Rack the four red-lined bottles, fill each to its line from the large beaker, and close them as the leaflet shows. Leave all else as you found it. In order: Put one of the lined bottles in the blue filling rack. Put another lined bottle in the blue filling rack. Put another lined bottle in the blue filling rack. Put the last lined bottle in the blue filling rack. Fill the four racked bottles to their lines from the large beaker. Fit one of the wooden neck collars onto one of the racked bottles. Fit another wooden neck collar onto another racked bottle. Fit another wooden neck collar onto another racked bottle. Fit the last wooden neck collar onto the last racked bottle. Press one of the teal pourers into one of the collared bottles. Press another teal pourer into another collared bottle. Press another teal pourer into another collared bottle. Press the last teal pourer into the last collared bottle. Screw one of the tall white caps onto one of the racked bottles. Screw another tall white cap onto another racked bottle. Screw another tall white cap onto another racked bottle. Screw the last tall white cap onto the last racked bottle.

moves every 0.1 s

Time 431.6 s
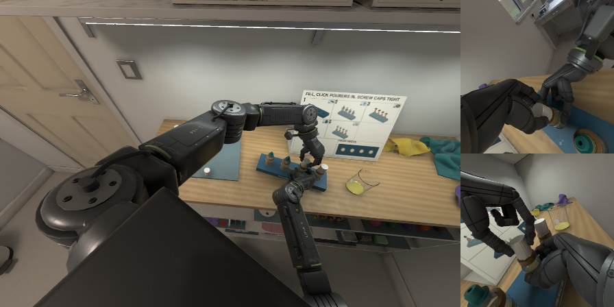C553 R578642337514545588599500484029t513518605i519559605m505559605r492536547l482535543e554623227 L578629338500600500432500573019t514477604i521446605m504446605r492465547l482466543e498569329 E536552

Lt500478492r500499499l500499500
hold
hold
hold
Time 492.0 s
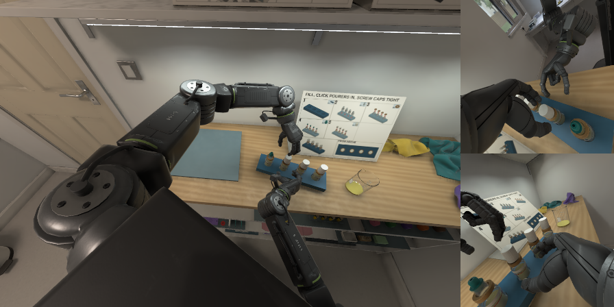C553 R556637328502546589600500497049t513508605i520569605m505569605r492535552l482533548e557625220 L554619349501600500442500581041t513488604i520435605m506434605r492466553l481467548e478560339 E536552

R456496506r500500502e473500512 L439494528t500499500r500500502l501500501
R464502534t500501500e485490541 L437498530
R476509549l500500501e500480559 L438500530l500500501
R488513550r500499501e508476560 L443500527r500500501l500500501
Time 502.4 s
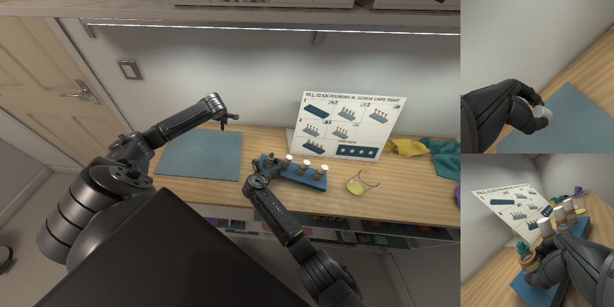C553 R546643349502545589600500498029t513517604i520558605m505559605r491535547l482535543e555614245 L495624386499600500487500401018t512478604i520449605m507446605r492465547l482465543e427590322 E536552

L563488462500506499500t504473489i498512495m498515493r499499499e523474527
L563488460499506499500e526465531
L561488459499506500500e530457533
L559489458499507500500e535453532
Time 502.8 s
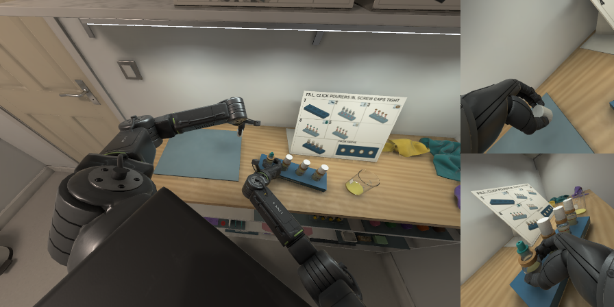C553 R546643349502545589600500498029t513517605i520558605m505559605r491535547l482535543e555614245 L514621374500600500481500402018t513478604i521449605m505446605r491464547l482465543e435581330 E536552

L557489457499507500500e540452529
L557490457500506500500e546455525
L556491457500506500500e551460520
L555493458500506500500e553464515
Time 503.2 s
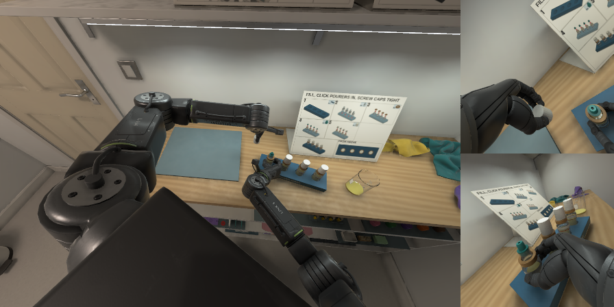C553 R546643349502545589600500498029t513517605i520558605m505559605r491535547l482535543e555614245 L532618361500600500474500403018t514478604i521449605m505446605r491464547l482465543e448568338 E536552

L550496462500506500500e551469510
L542500467500505500500e546474506
Rt502530489r500501499 L530506476e537484502
L518510485500502500500e525492500
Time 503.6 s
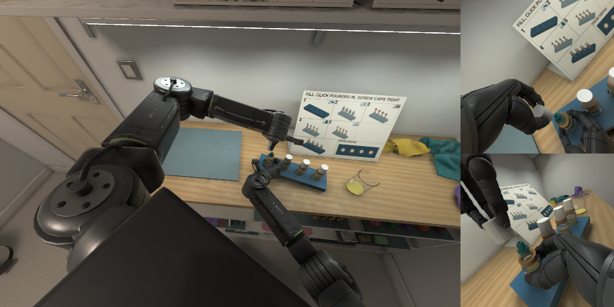C553 R546643349502545589600500498029t512517604i520558605m505559605r491535547l482535543e555614245 L544619352500600500470500405018t514478604i521449605m505446605r491464547l482465543e462559341 E536552

L509509492t501476492i497511496m499514494e512495500
L504506496t500482494i498508497m499511495e505498500
Lm500511495
hold
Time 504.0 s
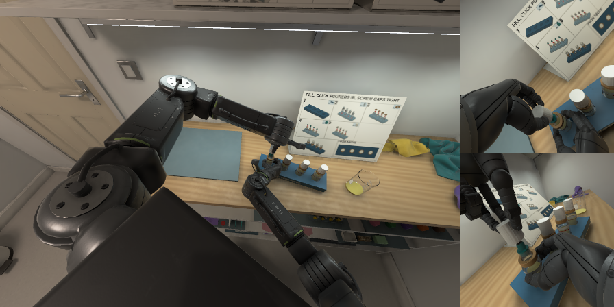C553 R546643349502545589600500498029t512517604i520558605m505559605r491536547l482535543e555614245 L546621351500600500469500405019t513479604i520448605m505446605r491464547l482465543e465559341 E536552

hold
hold
hold
hold
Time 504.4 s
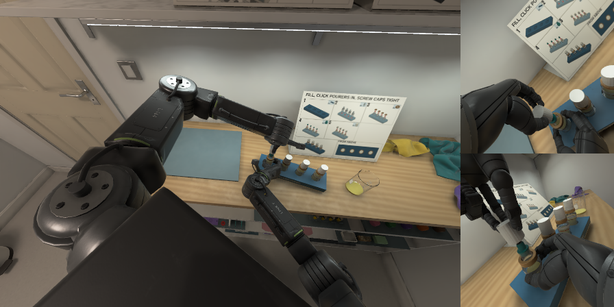C553 R546643349502545589600500498029t512517604i520558605m505559605r491536547l482535543e555614245 L546621351500600500469500405019t513479604i520449605m506446605r491464547l482465543e465559341 E536552

L500500499
hold
hold
hold
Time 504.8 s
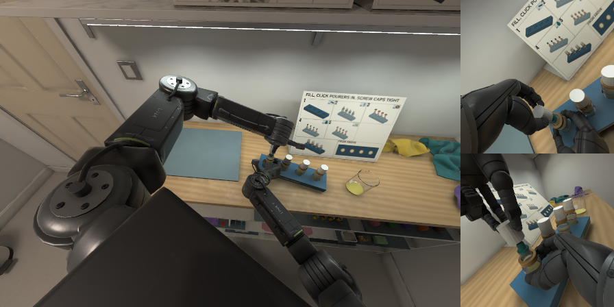C553 R546643349502545589600500498029t512517604i520558605m505559605r491536547l482535543e555614245 L546621351500600500469500405019t513479604i520449605m506446605r491464547l482465543e465559341 E536552

hold
hold
hold
hold
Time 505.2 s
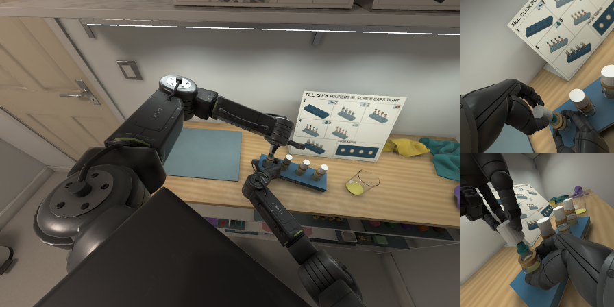C553 R546643349502545589600500498029t512517604i520558605m505559605r491536547l482535543e555614245 L546621351500600500469500405019t513479604i520449605m506446605r491464547l482465543e465559341 E536552

L500500498
L500502498
L500505498e503499500
L500507499500501500500e504497500
